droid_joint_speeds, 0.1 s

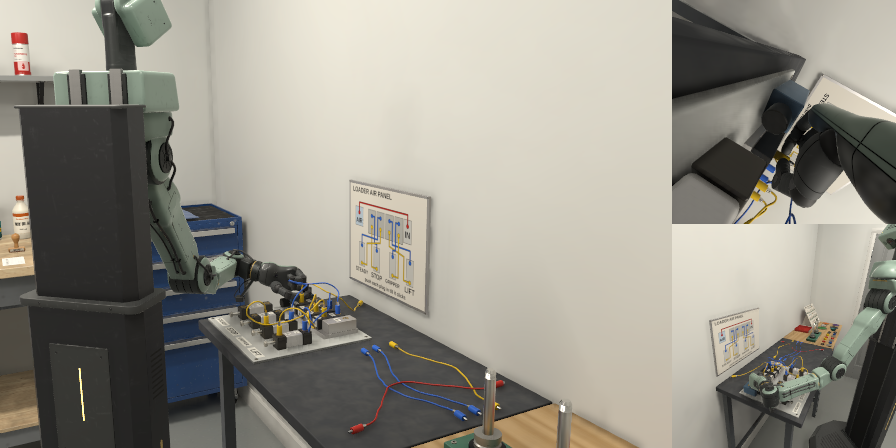R joints -5 31 56 -77 -94 8, 617 -201 61, -60 -77 -21, 79 -60 -8, 1, tips 22 41 129, 24 68 132, 8 54 75, -14 52 67. Torso joints 668. Base. Camera -1187 -767 651, 95 24 -19, 25 -97 0

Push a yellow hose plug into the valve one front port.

[0.00, 0.00, 0.00, 0.00, 0.00, 0.00, 0.97, 0.000, -0.012, -0.001, -0.001, 0.021, 0.002, 0.000, 0.000, 0.000, 0.000, 0.000, 0.000, 0.000, 0.000, 0.000, 0.00]
